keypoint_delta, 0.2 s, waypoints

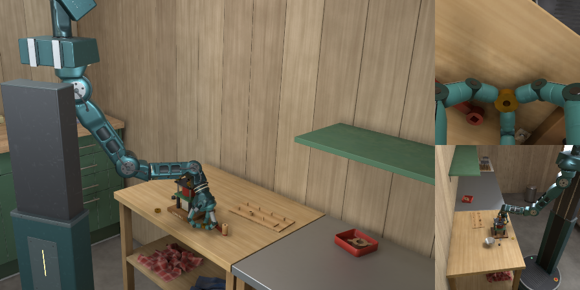R -34 914 1614, 0 100 0, -69 0 73, 22, tips 0 -21 135, 16 9 136, -16 9 136. Base. Camera 1766, 1 33 95, 100 -2 0

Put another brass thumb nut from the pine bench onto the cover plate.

R503481506488500511508500489t500504498i494497496m508496495 B500500500
